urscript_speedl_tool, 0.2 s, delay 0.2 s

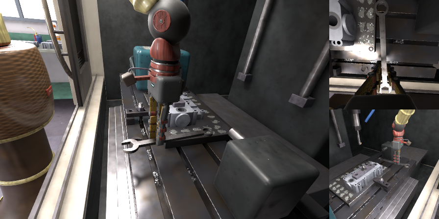R 5 269 351, -1 100 0, 38 0 -93, 16. Camera 359, 4 47 88, 100 -8 0

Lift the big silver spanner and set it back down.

speedl(in_tool([0.027, 0.017, 0.103, 0.00, 0.00, 0.00]), a=5)
rq_move(255)
